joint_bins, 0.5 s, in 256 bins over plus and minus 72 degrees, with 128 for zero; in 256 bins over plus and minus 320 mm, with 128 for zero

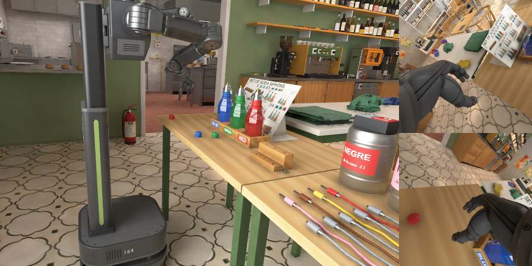R joints 85 6 -117 113 33 -68 99, 386 95 910, 0 -1 -100, 87 49 0, 59, tips 13 3 105, 20 75 106, 5 75 105, -8 34 56, -18 33 50. L joints 123 66 -109 98 101 -63 6, 544 301 1205, 0 -1 -100, -90 44 0, 44, tips 13 -11 104, 20 -68 106, 6 -67 105, -9 -34 56, -18 -33 50. Torso joints 791. Base. Camera -160 -1330 1123, 40 88 -28, 92 -40 5

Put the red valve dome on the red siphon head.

101 114 129 106 113 132 113 189 128 128 128 128 128 128 128 128 128 128 128 128 128 128 128 128 128 128 128 128 128 128 140 128 128 128 128 128 128 128 128 128 128 128 128 128 128 128 128 128 128 128
